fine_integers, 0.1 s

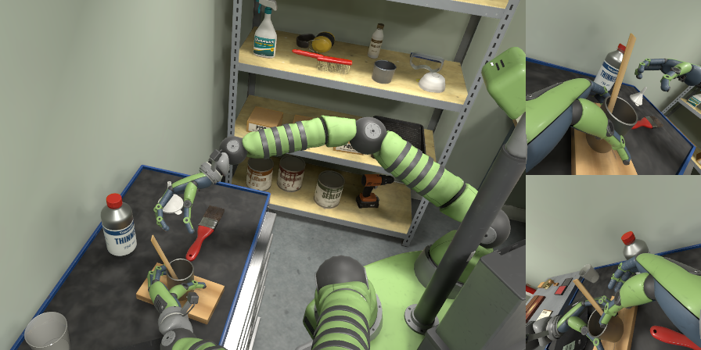R 372 525 172, -75 45 -48, 57 81 -13, 53, tips 14 7 146, 23 74 144, 6 75 143. L 291 539 66, 60 -65 -47, -76 -64 -8, 77, tips 15 9 143, 23 -82 144, 6 -85 144. Camera -391 747 1025, 66 -39 -65, -44 -89 9
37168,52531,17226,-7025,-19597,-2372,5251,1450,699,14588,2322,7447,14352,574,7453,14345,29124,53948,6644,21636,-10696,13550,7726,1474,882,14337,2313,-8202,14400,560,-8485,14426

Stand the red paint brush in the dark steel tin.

38779,50792,15740,-7867,-21420,-1948,5252,1450,599,14525,2319,7395,14346,571,7462,14340,29139,53965,6616,21640,-10679,13530,6192,1481,348,14473,2247,-7599,14288,540,-8243,14399
